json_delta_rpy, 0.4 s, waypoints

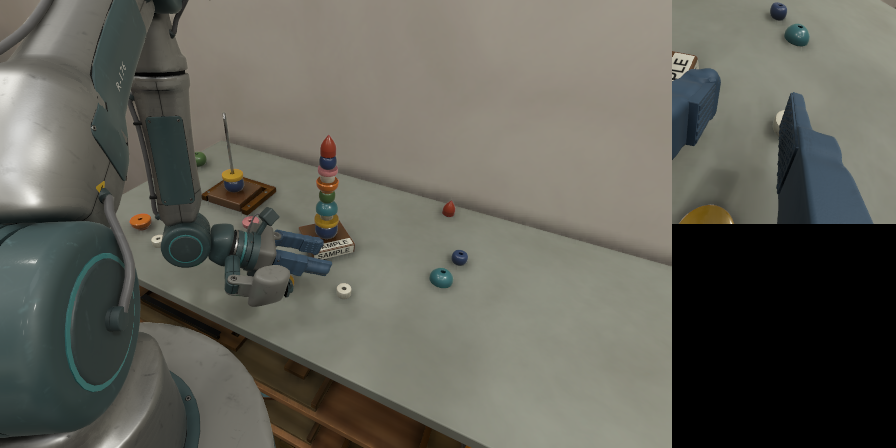R 463 -6 850, 55 -73 -40, -80 -60 0, 48. Base. Camera -17 -240 1352, 73 32 -60, 42 -90 4

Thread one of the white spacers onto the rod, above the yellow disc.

{"arm": {"position": {"x": -9.2, "y": -44.9, "z": -8.6}, "rotation": {"roll": -0.2, "pitch": -0.1, "yaw": -2.9}}}
